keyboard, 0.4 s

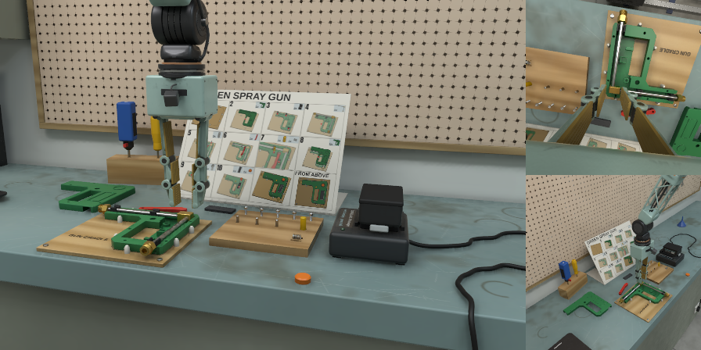R -155 275 945, 0 100 0, -97 0 26, 37. Camera 349, 0 24 97, 100 -1 0

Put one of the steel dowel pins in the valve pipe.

> d75 r12 s4 x19
